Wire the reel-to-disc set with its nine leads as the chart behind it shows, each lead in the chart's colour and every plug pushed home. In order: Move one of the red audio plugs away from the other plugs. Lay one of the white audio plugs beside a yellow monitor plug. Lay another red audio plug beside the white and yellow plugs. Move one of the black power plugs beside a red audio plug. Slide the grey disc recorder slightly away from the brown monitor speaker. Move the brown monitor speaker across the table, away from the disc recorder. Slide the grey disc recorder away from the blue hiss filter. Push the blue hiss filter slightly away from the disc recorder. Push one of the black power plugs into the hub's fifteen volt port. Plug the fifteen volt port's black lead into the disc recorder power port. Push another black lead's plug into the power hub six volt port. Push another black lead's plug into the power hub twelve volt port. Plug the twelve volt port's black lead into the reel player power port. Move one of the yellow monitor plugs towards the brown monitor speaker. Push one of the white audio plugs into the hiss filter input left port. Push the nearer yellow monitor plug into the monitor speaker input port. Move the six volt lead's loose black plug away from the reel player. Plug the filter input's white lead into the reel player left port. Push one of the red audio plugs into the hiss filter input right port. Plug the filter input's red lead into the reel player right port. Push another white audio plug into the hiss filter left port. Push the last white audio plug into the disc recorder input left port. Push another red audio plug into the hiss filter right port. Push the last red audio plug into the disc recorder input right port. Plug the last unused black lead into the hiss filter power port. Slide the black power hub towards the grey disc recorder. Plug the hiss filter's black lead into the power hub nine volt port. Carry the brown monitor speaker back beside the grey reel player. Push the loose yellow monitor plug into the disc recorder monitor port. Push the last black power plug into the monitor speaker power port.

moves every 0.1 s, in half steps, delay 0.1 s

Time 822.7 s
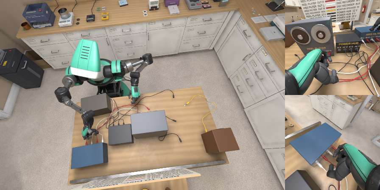C565 R398745278531593479413518454015t517526606i517568607m506544574r490540566l478539559e338713350 L466747352458585468455511589017t517476606i517430608m506457575r490460566l479461560e499747462

L569500588507486501500e441540570
L568500590507486501500e440540561
L568500590509486500500e443540554
L566498591509484500500e455548531
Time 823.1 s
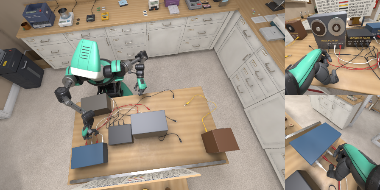C565 R398745278531593479413518454015t517526606i517568607m506544574r490540566l478539559e338713350 L479747370460586467445507583017t517476606i517430608m506457575r490460566l479461560e486756477

L564498592507484501500e469566505
R500500500 L558496584507486501500e486570489
L546498565504490500500e496550480
L530498544504494500500e498526490
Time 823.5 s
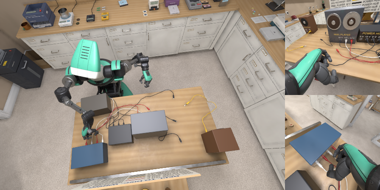C565 R398745278531593479413518454015t517526606i517568607m506544574r490540566l478539559e338713350 L492747389463587467436502577017t517476606i517430608m506457575r490460566l479461560e478768480

L514496522
hold
hold
hold
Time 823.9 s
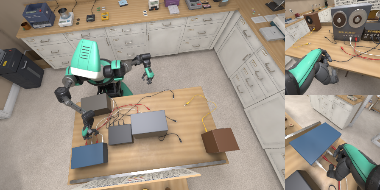C565 R398745278531593479413518454015t517526606i517568607m506544574r490540566l478539559e338713350 L496747394464587467434501575017t517476606i517430608m506457575r490460566l479461560e478771479

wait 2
R501498502
hold
R501498502
hold
L500500500
hold
B499502500
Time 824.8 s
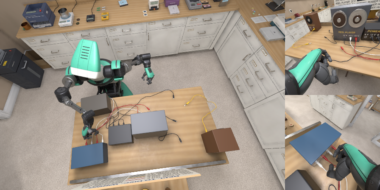C565 R398745278531593479413518454015t517526606i517568607m506544574r490540566l478539559e338713350 L496747394464587467434501575017t517476606i517430608m506457575r490460566l479461560e478771479

B496505500
B493510500
B490515500
B486520500
